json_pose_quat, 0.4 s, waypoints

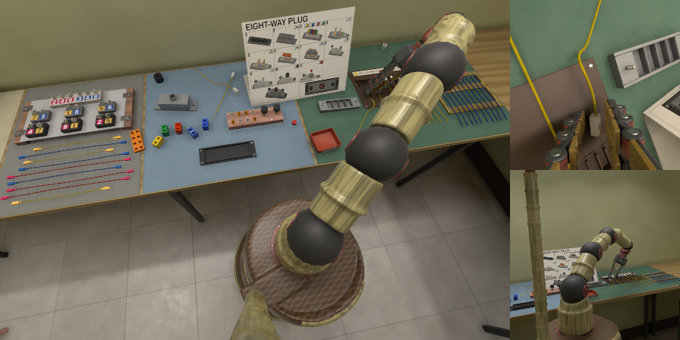R 407 -601 36, 16 47 -87, 55 69 48, 24. Base. Camera 28 154 737, 37 -20 -91, -47 -88 0
{"arm": {"position": [0.407, -0.601, 0.036], "rotation": [0.001, 0.300, 0.918, 0.258], "gripper": 0.024}, "base": [0.000, 0.000, 0.000]}

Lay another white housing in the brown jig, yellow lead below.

{"arm": {"position": [0.405, -0.605, 0.036], "rotation": [0.002, 0.302, 0.888, 0.346], "gripper": 0.016}}
